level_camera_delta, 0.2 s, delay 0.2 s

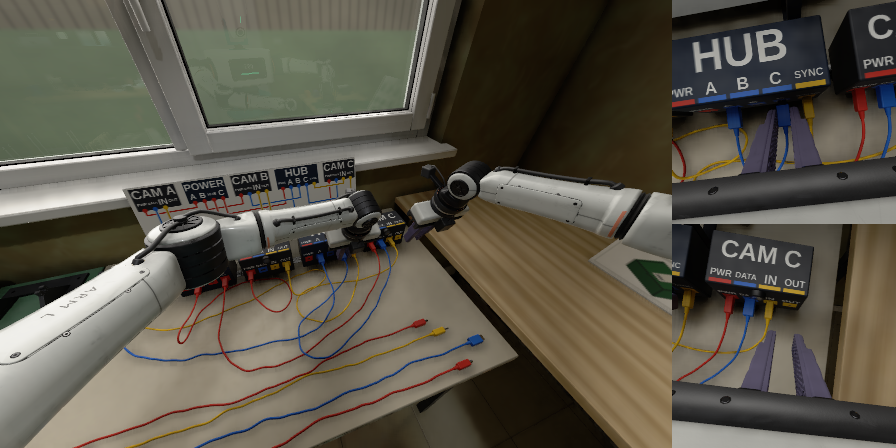R 226 454 479, -12 92 37, 95 0 31, 23. L 23 510 458, -12 92 36, 95 0 31, 17. Base. Camera 560, 0 65 76, 100 0 0

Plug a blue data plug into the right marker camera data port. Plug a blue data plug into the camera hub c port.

R500500500500500500500 L496500512501500500483 B500500500
